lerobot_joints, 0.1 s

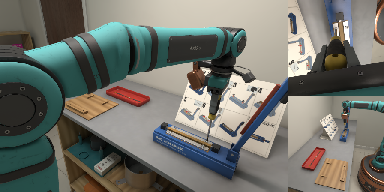R joints 32 0 91 0 88 -109, 569 -320 220, 0 -1 -100, -97 23 0, 33. Base. Camera -42 -281 518, 85 32 -42, 36 -93 2
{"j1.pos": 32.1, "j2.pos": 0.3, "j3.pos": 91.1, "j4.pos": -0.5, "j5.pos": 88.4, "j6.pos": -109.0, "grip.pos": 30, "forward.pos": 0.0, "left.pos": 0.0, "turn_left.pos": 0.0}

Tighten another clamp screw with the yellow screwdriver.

{"j1.pos": 32.1, "j2.pos": 0.3, "j3.pos": 91.5, "j4.pos": -0.4, "j5.pos": 88.0, "j6.pos": -110.6, "grip.pos": 21, "forward.pos": 0.0, "left.pos": 0.0, "turn_left.pos": 0.0}
